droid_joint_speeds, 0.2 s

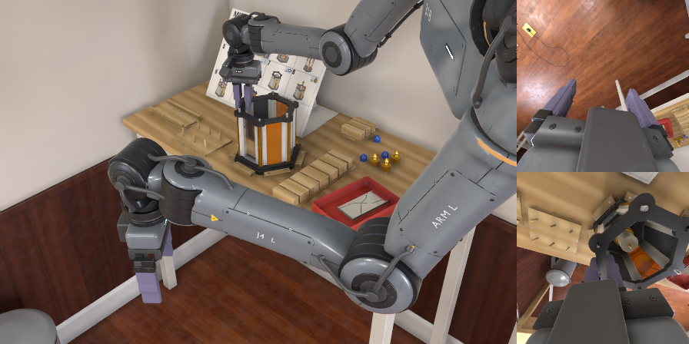R joints 20 22 44 56 -12 -85 65, 410 -651 165, 0 0 -100, -98 20 0, 17. L joints 16 -6 -21 85 1 -103 21, 496 63 247, 0 0 -100, 0 -100 0, 94. Torso joints 655. Base. Camera 282 712 917, 6 -81 -58, -100 -5 -3

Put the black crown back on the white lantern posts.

[0.01, 0.01, 0.00, -0.01, 0.00, 0.00, 0.00, 0.68, 0.00, 0.00, 0.00, -0.01, 0.00, 0.00, 0.00, 0.00, 0.000, 0.000, 0.000, 0.00]
